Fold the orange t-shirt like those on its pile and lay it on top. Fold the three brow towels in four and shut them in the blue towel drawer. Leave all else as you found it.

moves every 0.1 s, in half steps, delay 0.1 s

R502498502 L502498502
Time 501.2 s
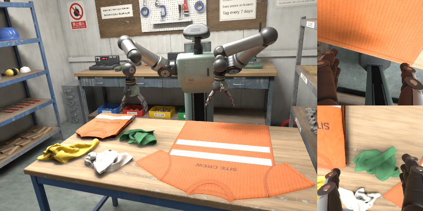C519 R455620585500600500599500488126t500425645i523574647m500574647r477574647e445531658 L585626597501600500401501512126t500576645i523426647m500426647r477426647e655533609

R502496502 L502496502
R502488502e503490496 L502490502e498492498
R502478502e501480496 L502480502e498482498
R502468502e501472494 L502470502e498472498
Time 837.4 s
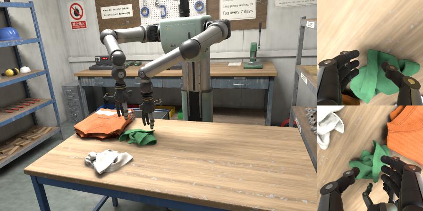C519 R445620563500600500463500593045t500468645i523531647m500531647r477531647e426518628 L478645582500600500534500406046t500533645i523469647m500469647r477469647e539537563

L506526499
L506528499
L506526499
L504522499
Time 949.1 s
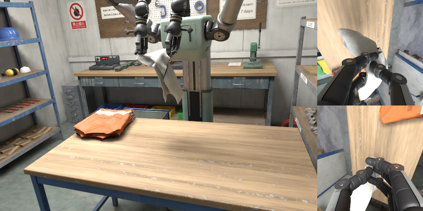C519 R473539580488592463519538590000t500497642i523500643m500514649r477499643e433460662 L513539558474592471458462418000t500508644i523507643m500490649r477504645e603462566

hold
hold
hold
hold
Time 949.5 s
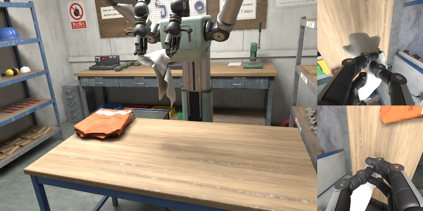C519 R473539580488592464519538591000t500497642i523500643m500514649r477499643e433460662 L513539558474592471458462418000t500508644i523507643m500490649r477504645e603461566

hold
hold
hold
hold
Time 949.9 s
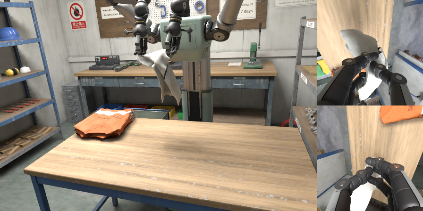C519 R472539580489592464519538591000t500497642i523500643m500514649r477499643e433460662 L513539557475592471458463417000t500508644i523507643m500490649r477504645e603462566

hold
hold
hold
hold
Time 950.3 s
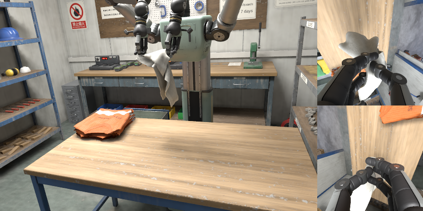C519 R473539580488592464519538591000t500497642i523500643m500514649r477499643e433460662 L513539558474592471458462418000t500508644i523507643m500490649r477504645e603461566

hold
R502498502
hold
hold
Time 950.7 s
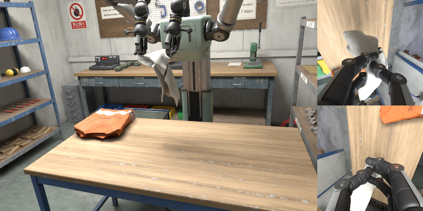C519 R473539580489592464519538591000t500497642i523500643m500514649r477499643e433460662 L513539557475592471458463418000t500508644i523507643m500490649r477504645e603462566

hold
hold
hold
hold
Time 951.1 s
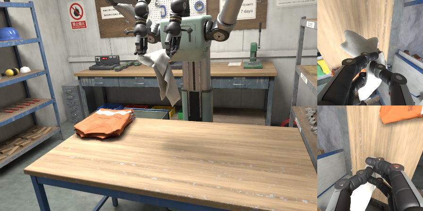C519 R473539580488592464519538591000t500497642i523500643m500514649r477499643e433460662 L513539558475592471458463418000t500508644i523507643m500490649r477504645e603462566

hold
hold
hold
hold
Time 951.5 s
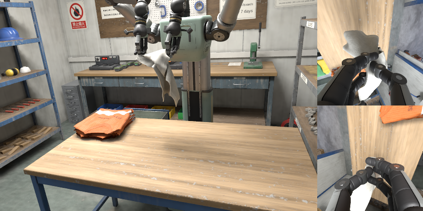C519 R473539580489592464519538591000t500497642i523500643m500514649r477499643e433460662 L513539558475592471458463418000t500508644i523507643m500490649r477504645e603462566

hold
hold
hold
hold
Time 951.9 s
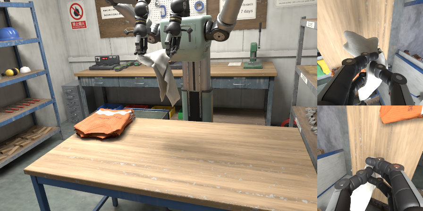C519 R473539580489592464519538591000t500497642i523500643m500514649r477499643e433460662 L513539558475592471458463418000t500508644i523507643m500490649r477504645e603462566

hold
hold
hold
hold
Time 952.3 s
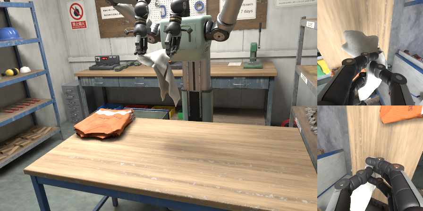C519 R473539580489592464519538591000t500497642i523500643m500514649r477499643e433460662 L513539558475592471458463418000t500508644i523507643m500490649r477504645e603462566

hold
hold
hold
hold
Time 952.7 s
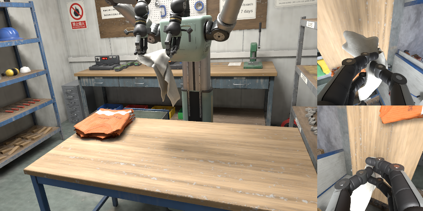C519 R473539580489592464519538591000t500497642i523500643m500514649r477499643e433460662 L513539558475592471458463418000t500508644i523507643m500490649r477504645e603462566

hold
hold
hold
hold
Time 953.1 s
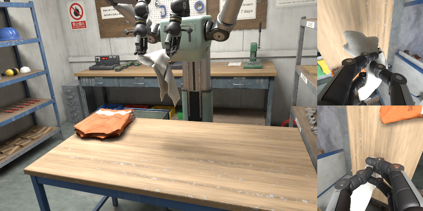C519 R473539580489592464519538591000t500497642i523500643m500514649r477499643e433460662 L513539558475592471458463418000t500508644i523507643m500490649r477504645e603462566

hold
hold
hold
hold
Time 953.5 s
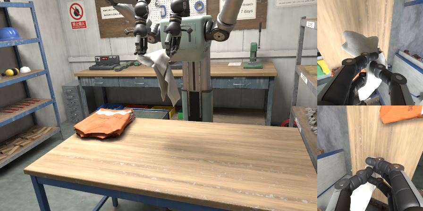C519 R473539580489592464519538591000t500497642i523500643m500514649r477499643e433460662 L513539558475592471458463418000t500508644i523507643m500490649r477504645e603462566

hold
hold
hold
hold
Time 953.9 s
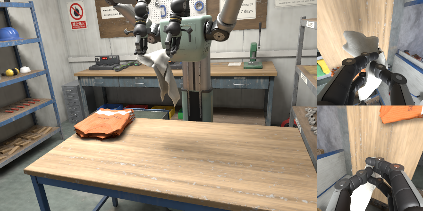C519 R473539580489592464519538591000t500497642i523500643m500514649r477499643e433460662 L513539558475592471458463418000t500508644i523507643m500490649r477504645e603462566

hold
hold
hold
hold
hold
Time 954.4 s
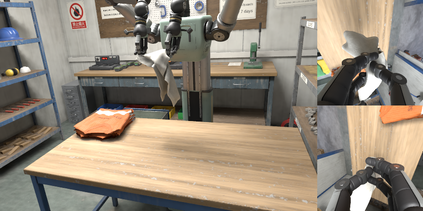C519 R473539580489592464519538591000t500497642i523500643m500514649r477499643e433460662 L513539558475592471458463418000t500508644i523507643m500490649r477504645e603462566

hold
hold
hold
hold
hold
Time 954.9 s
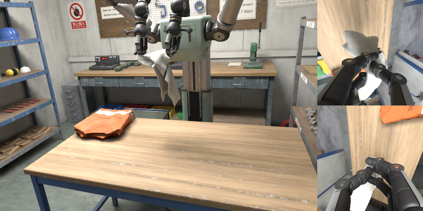C519 R473539580489592464519538591000t500497642i523500643m500514649r477499643e433460662 L513539558475592471458463418000t500508644i523507643m500490649r477504645e603462566

hold
hold
hold
R502504500 L500510500499494506500
R502510498 L498524498500490512500
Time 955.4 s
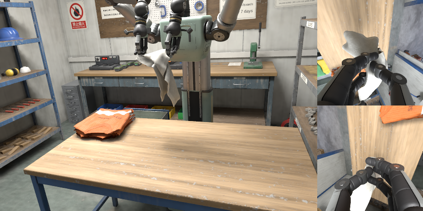C519 R473539580489592464519538591000t500497642i523500643m500514649r477499643e433460662 L513539558475592471458463418000t500508644i523507643m500490649r477504645e603462566

R503516494 L497534493499488514500
R503518492 L497540491499486516500
R503520492 L496546491499486516500
R503522492 L496552491499488514500
